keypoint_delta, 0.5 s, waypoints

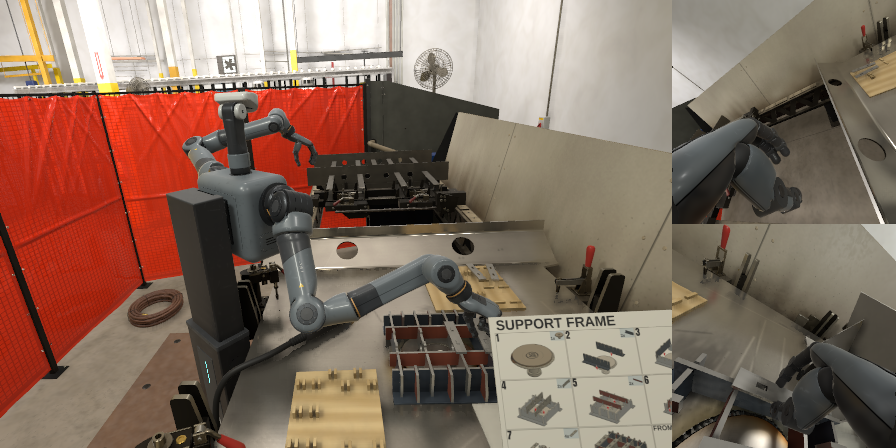R 351 616 822, 6 100 5, 97 -5 -26, 9, tips 17 29 123, 25 64 125, 6 45 64, -14 43 56. L -149 289 1638, 1 100 -1, -92 0 -38, 45, tips 17 -16 123, 26 -78 125, 6 -77 125, -15 -78 121. Base. Camera 714, -2 34 94, 100 5 0

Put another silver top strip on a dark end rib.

R501500499509499499492500503t505526490i498474489m500500501r500500500 L500500500t500500500i500499500m500500500r500500500 B500500500
